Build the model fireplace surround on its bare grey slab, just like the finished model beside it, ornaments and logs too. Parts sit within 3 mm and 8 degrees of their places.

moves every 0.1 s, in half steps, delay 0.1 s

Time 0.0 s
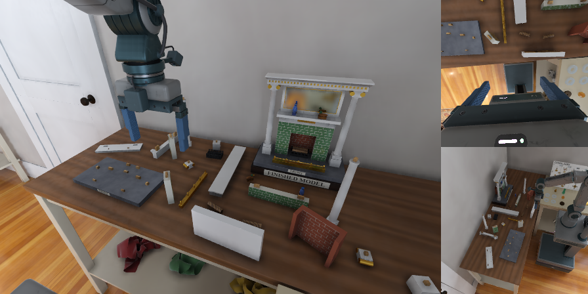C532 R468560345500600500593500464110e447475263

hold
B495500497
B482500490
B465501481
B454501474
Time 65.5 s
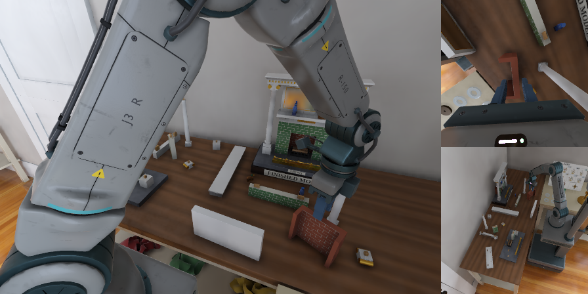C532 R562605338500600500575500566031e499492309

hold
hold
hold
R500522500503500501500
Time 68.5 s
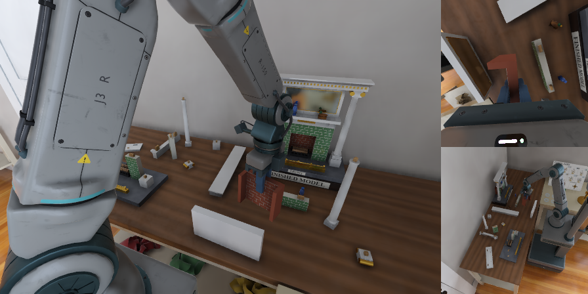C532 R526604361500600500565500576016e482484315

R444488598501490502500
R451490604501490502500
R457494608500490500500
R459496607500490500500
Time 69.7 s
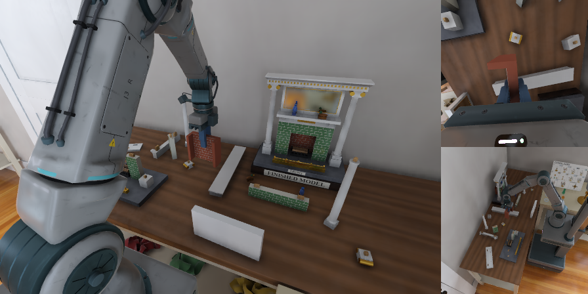C532 R483601412500600500546500589016e472493340

R388498521501490502500
R386498518500492500500
R386500516
R387500513500498500500
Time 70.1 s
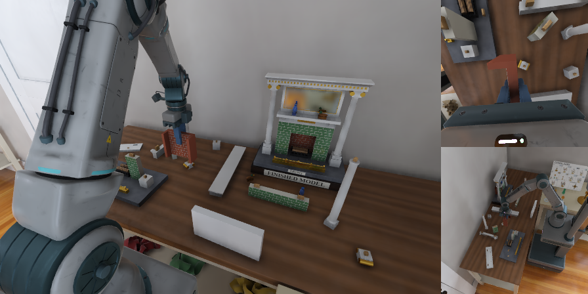C532 R460600417500600500540500592016e464493344

R389498512
R387498513
R385500514
R387506513
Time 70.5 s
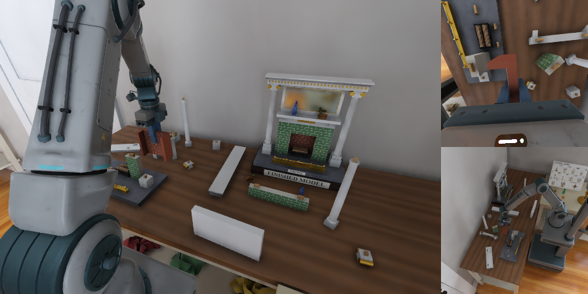C532 R437600420500600500540500592016e455495348

R397518511
R411532510
R440540507
R469538504
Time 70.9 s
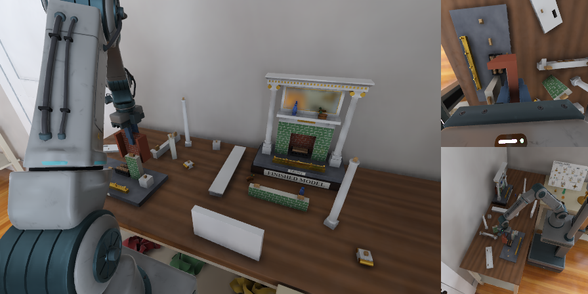C532 R415604422500600500540500592016e445499354

R491524499
hold
hold
hold
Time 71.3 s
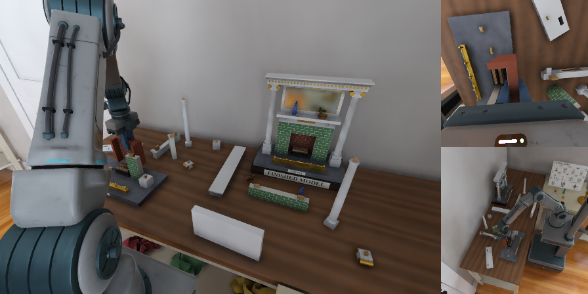C532 R411610423500600500540500592016e443502357

R498502490
R494506481501500502500
R493512481
R497512493
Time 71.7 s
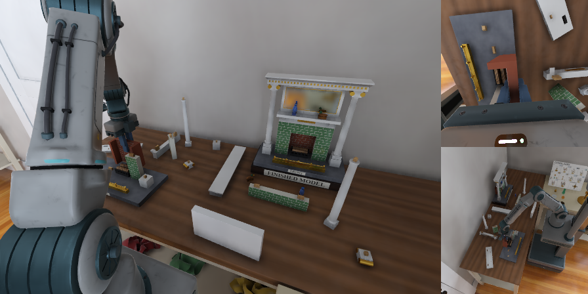C532 R410611420499600500540500592016e443501356

R499514498
R500510500
R500510500
R500510500
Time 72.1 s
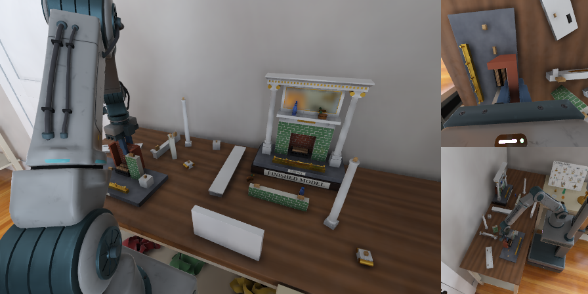C532 R410614420499600500540500592016e442502356

R500510500
R500508500
hold
hold
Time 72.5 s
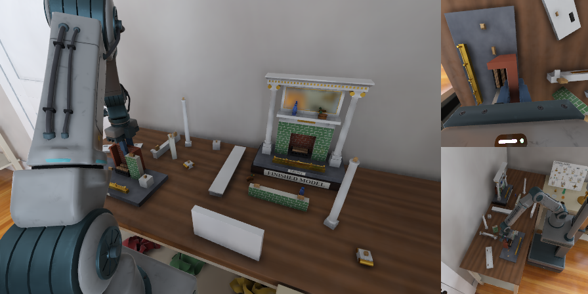C532 R410616420499600500540500592016e442503358

R500502500500500500510
R500502500500500500508
hold
hold
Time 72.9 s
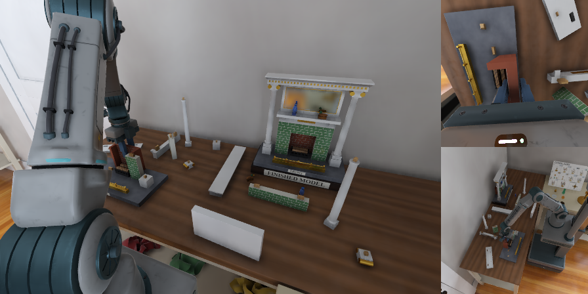C532 R410616420499600500540500592024e442503358

R500496500
R500480500
R502458499
R504438500500502500500
R508432503501506502500
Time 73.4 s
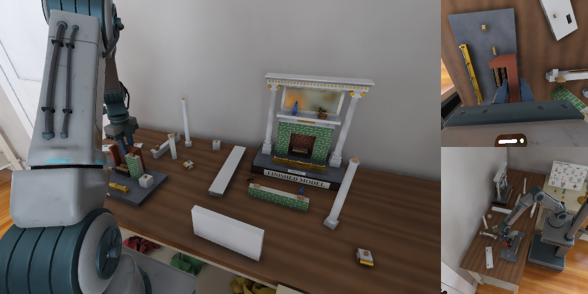C532 R410612420499600500540500592024e443501356

R528446515501516502500
R554466528501524504500
R578486538501532504500
R589494544502538506503
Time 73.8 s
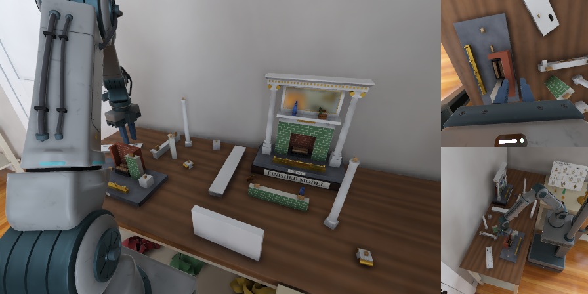C532 R416601423497600502548500588024e446498352

R591500545504540505500
R592500547506538504509
R592502547506538504500
R594502546506540504510
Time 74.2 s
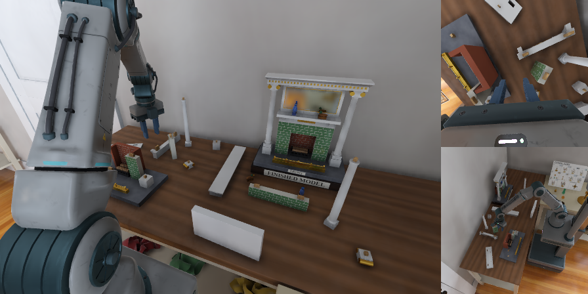C532 R434601432495600505570500571036e453499354

R594506546503540503500
R592510547505538502504
R592516547505538502500
R591520545507538501500
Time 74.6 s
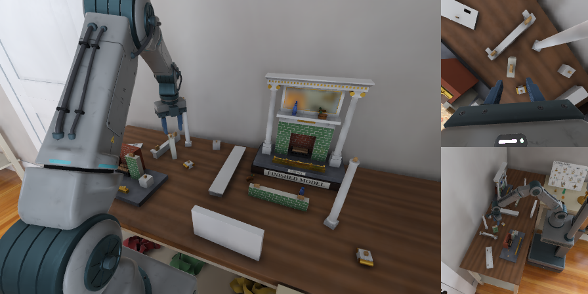C532 R453602442494599510587500549050e459504358

R591526545507538501500
R590530546507540501500
R587536545507540501500
R584540544506538500500
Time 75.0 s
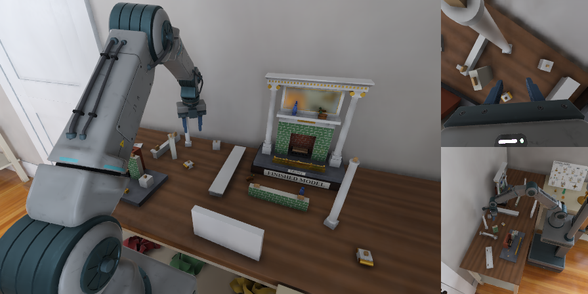C532 R472607452496599515597500524050e466511363

R580544539506536500500
R572544536506532500500
R559538528504524500500
R541528520504514499500
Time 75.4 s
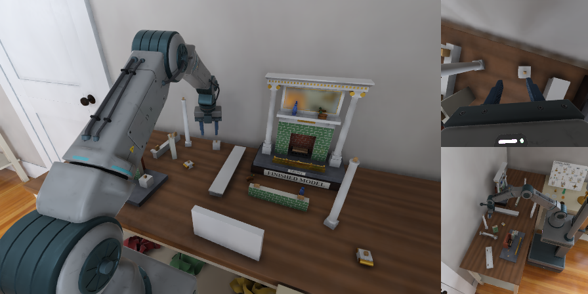C532 R488615460500598519600500498050e471522370

R522516511
hold
hold
R500498500
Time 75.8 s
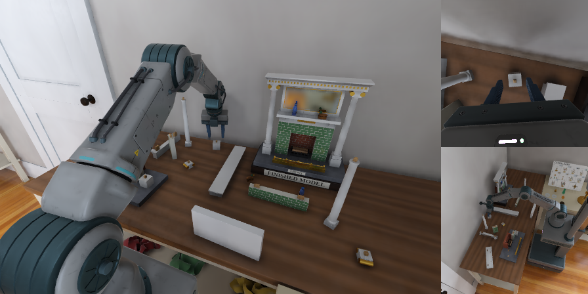C532 R494619463502598521600500492050e473527372

R500502500
R502520499
R502538499501502502500
R502548499
R500546500
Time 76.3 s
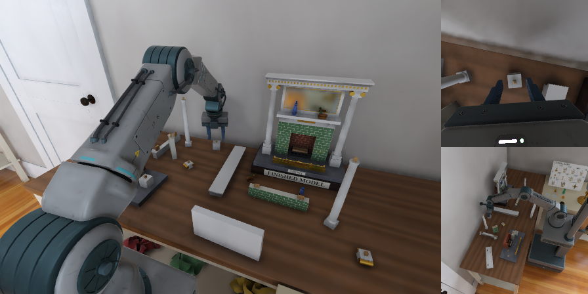C532 R494623463502598521600500491050e473529373

R499540498
R500532500
R500518500
hold
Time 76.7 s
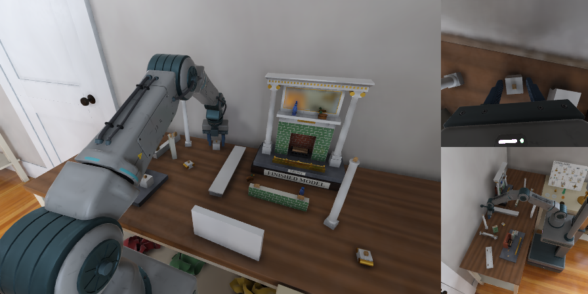C532 R494632463501598521600501491050e474533375

hold
R500500500500500500460
R500500500500500500460
R500500500500500500467
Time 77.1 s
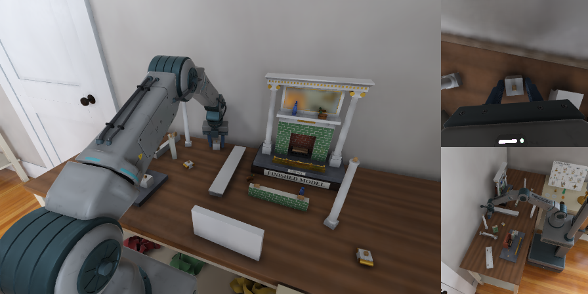C532 R494632463501598521600501491033e474534375

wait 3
R497480497500496500500
R490460496497492499500
R467438487499486498500
R442432480500480500500
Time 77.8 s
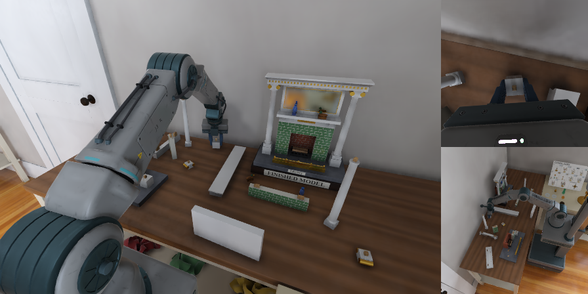C532 R493628462501598521600500493033e473531374

R425426474500476500500
R419428470498474501500
R415430472498472501500
R412432473498472501500
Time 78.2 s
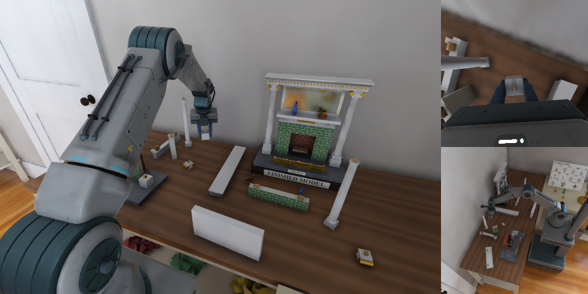C532 R479614457498598521600500509033e468518367

R409436476500474500500
R401444484500474500500
R396454494500472500500
R391466503498472501500
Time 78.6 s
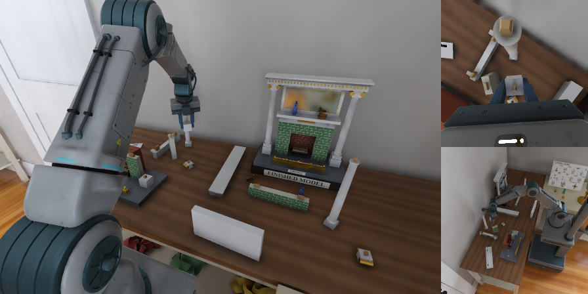C532 R461601453495598520596499528033e461507361

R391480507498474501500
R387492509500474500500
R386498496500474500500
R388500478500472500500e455494496
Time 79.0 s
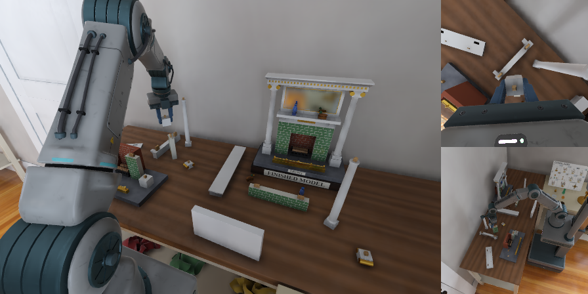C532 R438596453491598518589500546033e453507361

R393498463501472502500e458484487
R397498453501474502500e465482482
R400500445500474500500
R403500440500474500500
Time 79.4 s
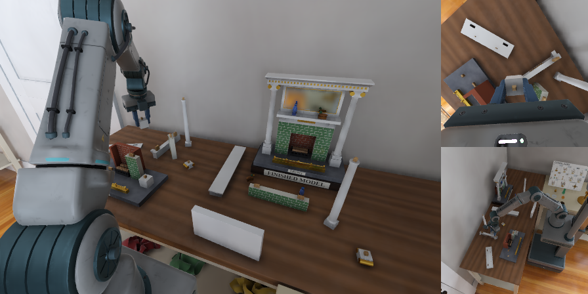C532 R416596447487598516578500562033e445505359

R406502437500472500500
R407504434498472501500
R409514433498472501500
R412526436500474500500
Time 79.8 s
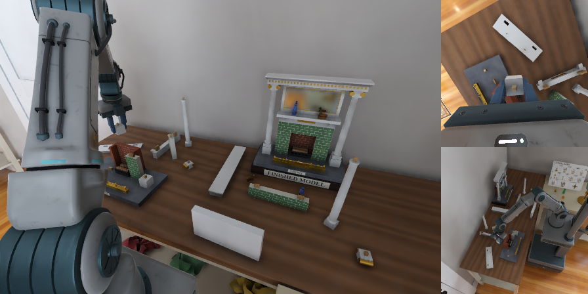C532 R396597434485598513565500576033e439501355

R420548441500474500500
R430564449500474500500
R448580463498476501500
R466584475501478502500
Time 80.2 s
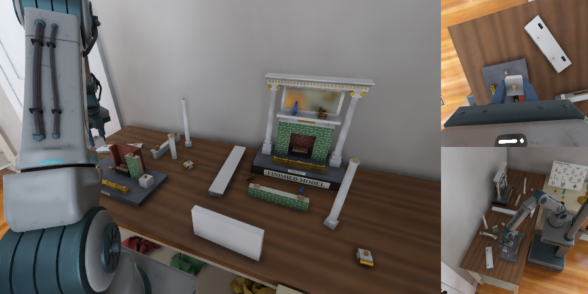C532 R379606422483598510549500587033e433502354

R484574487501486502500
R494554496
R499528498500498500500
R502510499
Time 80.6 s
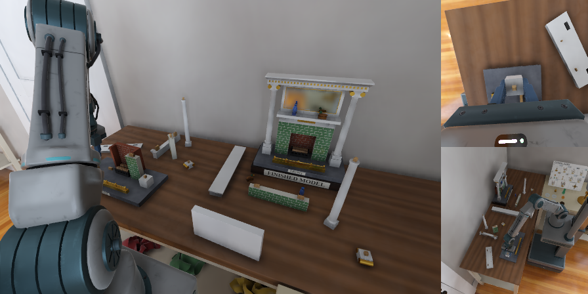C532 R375620418481598508540500592033e430508360

hold
hold
R502506499
R502512499500502500500
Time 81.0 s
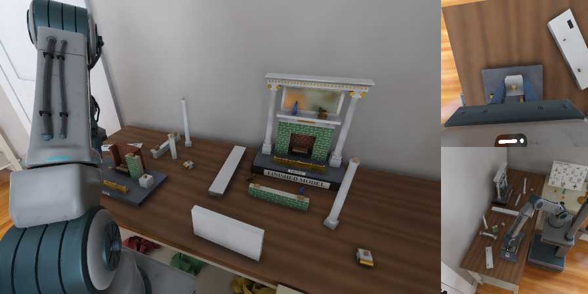C532 R375622418481598508539500592033e430509361

R502514499
R502512499
R502510499
R500510500
